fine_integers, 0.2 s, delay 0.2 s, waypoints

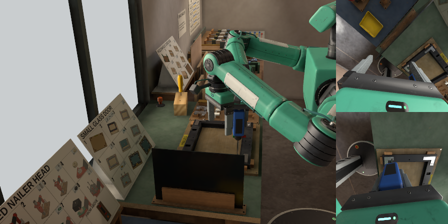R 415 182 195, 1 -1 -100, 99 17 1, 42. L 462 421 308, -1 0 -100, 56 -83 0, 110. Base. Camera 342 1461 821, 25 -88 -41, -97 -25 -6
41476,18238,19477,20177,23875,-90,4184,46230,42126,30780,30051,9128,-135,11000,0,0,0

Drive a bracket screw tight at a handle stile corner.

41385,18266,18652,20181,23876,-86,3201,46236,42105,30781,30050,9128,-134,11000,30,-4,-2
